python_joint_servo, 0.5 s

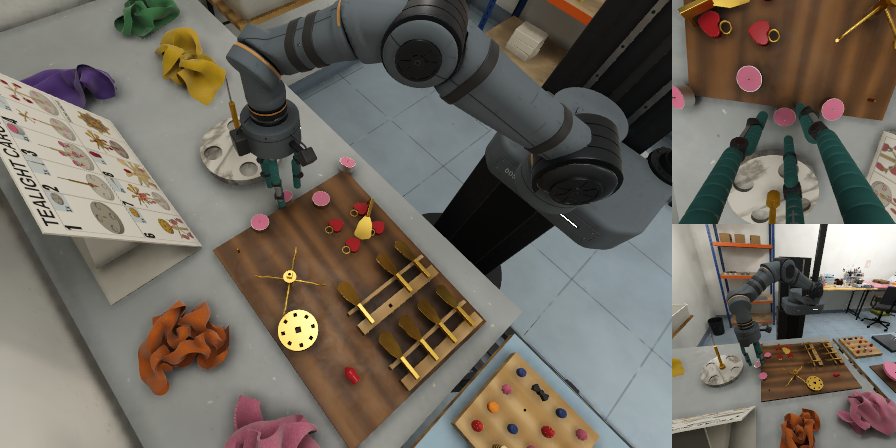R joints -13 70 57 65 -16 75 -39, 477 -330 47, 2 12 -99, 67 74 11, 52. Torso joints 712. Base. Camera 703 23 700, -35 -29 -89, -75 66 8
arm.servo_j([-0.225, 1.225, 1.002, 1.127, -0.271, 1.304, -0.677])
arm.gripper.move(0.052)
torso.move(0.712)
base.move(0.000, 0.000, 0.000)

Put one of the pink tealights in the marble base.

arm.servo_j([-0.257, 1.242, 1.041, 1.135, -0.263, 1.238, -0.636])
